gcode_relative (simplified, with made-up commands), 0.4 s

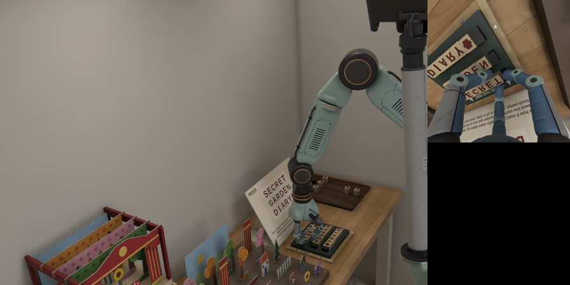R 275 313 33, 1 -4 -100, 55 84 -3, 25, tips 0 -22 147, 15 9 146, -18 12 147. Base. Camera -822 1017 943, 86 -33 -39, -40 -91 -10

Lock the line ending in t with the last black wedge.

G91 G1 X6.7 Y-12.4 Z21.3 A0.0 B0.0 C0.0 S28.3
M100 (thumb) 0.0 -1.6 -0.7
M100 (index) 1.8 1.0 0.0
